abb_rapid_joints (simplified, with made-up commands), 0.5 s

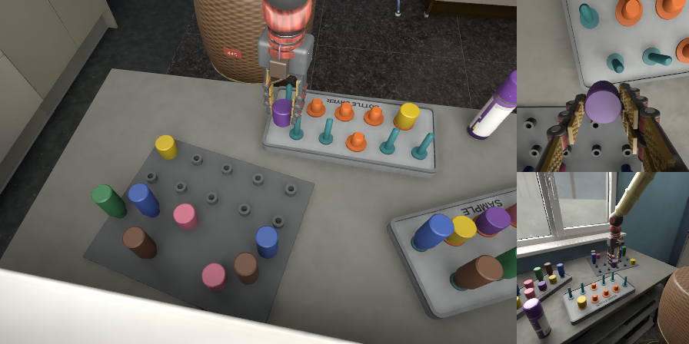R joints -31 8 38 99 -1 35 29, 466 255 152, 1 0 -100, -3 100 0, 46. Torso joints 337. Base. Camera 932 406 711, -46 -22 -86, -37 93 -4
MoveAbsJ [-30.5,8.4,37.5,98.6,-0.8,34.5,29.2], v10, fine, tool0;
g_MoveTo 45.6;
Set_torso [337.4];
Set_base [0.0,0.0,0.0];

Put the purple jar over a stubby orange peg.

MoveAbsJ [-45.5,6.0,38.7,102.0,-0.1,32.7,42.9], v300, fine, tool0;
g_MoveTo 44.7;
Set_base [-0.2,0.2,0.0];
